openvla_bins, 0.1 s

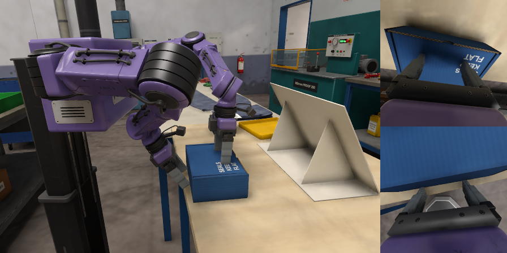R -22 157 776, 57 76 30, 9 30 -95, 88. L 101 85 767, -3 95 31, 11 31 -95, 88. Base. Camera 413, -4 -95 -31

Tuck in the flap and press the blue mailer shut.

128 128 128 128 128 128 240 128 128 128 128 128 128 239 128 128 128
